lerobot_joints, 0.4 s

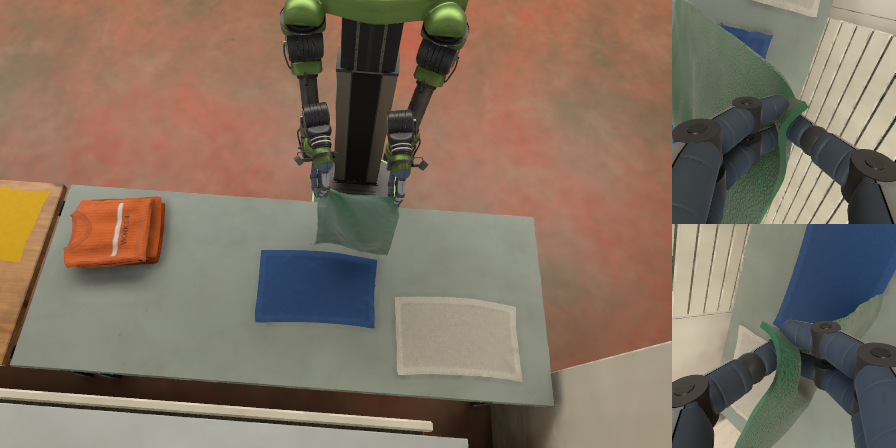R joints -13 28 141 3 -96 165, 567 -121 1303, 58 0 -82, -74 -42 -52, 0, tips 0 -5 141, 12 6 144, -12 8 145. L joints -22 28 139 -28 -94 -167, 570 115 1303, 57 0 -82, 80 20 56, 0, tips 0 6 145, 12 -5 147, -12 -5 147. Torso joints 693. Base. Camera 1243 -34 2599, -40 -2 -91, -9 100 2
{"right_j1.pos": -13.1, "right_j2.pos": 27.8, "right_j3.pos": 141.2, "right_j4.pos": 3.2, "right_j5.pos": -95.8, "right_j6.pos": 164.5, "right_grip.pos": 0, "right_thumb_x.pos": 0.0, "right_thumb_y.pos": -4.9, "right_thumb_z.pos": 140.8, "right_index_x.pos": 11.5, "right_index_y.pos": 6.2, "right_index_z.pos": 143.9, "right_middle_x.pos": -11.5, "right_middle_y.pos": 8.1, "right_middle_z.pos": 144.9, "left_j1.pos": -21.6, "left_j2.pos": 28.1, "left_j3.pos": 138.9, "left_j4.pos": -28.1, "left_j5.pos": -93.9, "left_j6.pos": -166.6, "left_grip.pos": 0, "left_thumb_x.pos": 0.0, "left_thumb_y.pos": 5.7, "left_thumb_z.pos": 145.3, "left_index_x.pos": 11.5, "left_index_y.pos": -5.3, "left_index_z.pos": 146.9, "left_middle_x.pos": -11.5, "left_middle_y.pos": -5.0, "left_middle_z.pos": 147.4, "t1.pos": 692.8, "forward.pos": 0.0, "left.pos": 0.0, "turn_left.pos": 0.0}

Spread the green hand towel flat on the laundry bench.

{"right_j1.pos": -13.1, "right_j2.pos": 27.8, "right_j3.pos": 141.3, "right_j4.pos": 3.2, "right_j5.pos": -95.9, "right_j6.pos": 164.6, "right_grip.pos": 0, "right_thumb_x.pos": 0.0, "right_thumb_y.pos": 10.2, "right_thumb_z.pos": 132.2, "right_index_x.pos": 11.5, "right_index_y.pos": -6.9, "right_index_z.pos": 137.3, "right_middle_x.pos": -11.5, "right_middle_y.pos": -6.9, "right_middle_z.pos": 137.4, "left_j1.pos": -21.6, "left_j2.pos": 28.1, "left_j3.pos": 139.0, "left_j4.pos": -28.1, "left_j5.pos": -93.9, "left_j6.pos": -166.7, "left_grip.pos": 0, "left_thumb_x.pos": 0.0, "left_thumb_y.pos": -20.3, "left_thumb_z.pos": 128.8, "left_index_x.pos": 11.5, "left_index_y.pos": 15.8, "left_index_z.pos": 135.1, "left_middle_x.pos": -11.5, "left_middle_y.pos": 16.5, "left_middle_z.pos": 135.0, "t1.pos": 692.8, "forward.pos": -20.0, "left.pos": -124.0, "turn_left.pos": -0.1}
